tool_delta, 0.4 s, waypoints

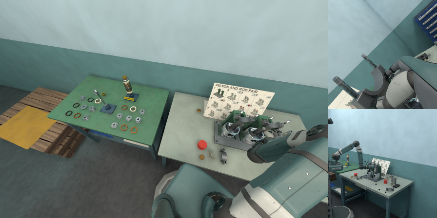R 656 617 300, 26 3 97, 97 2 -26, 28, tips 13 18 124, 14 78 125, 6 45 63. Base. Head 40 55. Camera 842, 0 82 57, 100 0 0

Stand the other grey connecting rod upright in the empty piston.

R499499498500500500516t502491499i501512500m500500506 B500500500
